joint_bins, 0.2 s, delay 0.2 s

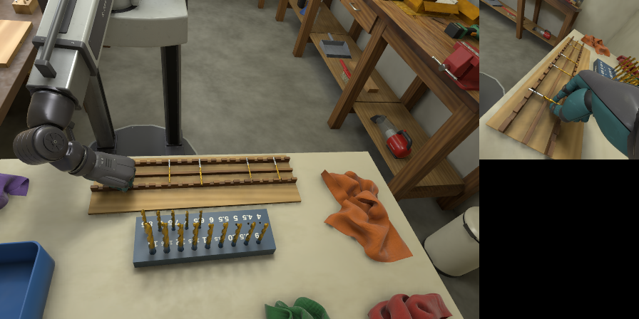R joints 10 71 75 35 -88 -101, 515 25 829, -20 1 -98, 3 100 0, 0, tips 20 41 122, 21 58 122, 6 29 74, -9 26 81, -17 28 71. Torso joints 705. Base. Camera 988 141 1468, -61 24 -75, 19 97 15

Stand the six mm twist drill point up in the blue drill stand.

128 132 125 128 125 131 0 128 128 128 128 128 128 128 128 128 128 128 128 128 128 128 128 128 128 128
